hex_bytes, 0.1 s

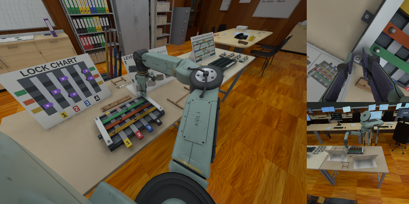R -63 443 566, 0 100 0, -32 0 -95, 19. Base. Camera 514, 0 68 73, 100 0 0

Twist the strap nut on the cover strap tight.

7FF8007FA8017FD57DD7E800800800
